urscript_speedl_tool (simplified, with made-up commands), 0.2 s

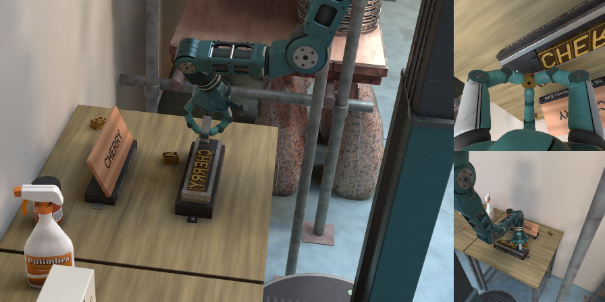R 5 955 1479, -9 100 1, -89 -8 -45, 21, tips 0 -18 136, 16 9 136, -17 10 136. Camera 1791, 4 56 83, 100 -6 0

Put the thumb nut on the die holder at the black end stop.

speedl(in_tool([-0.045, -0.067, 0.023, 0.22, 0.23, -0.57]), a=5)
rq_move(245)
set_thumb([0.000, 0.000, 0.000])
set_index([0.000, 0.000, 0.000])
set_middle([0.000, 0.000, 0.000])
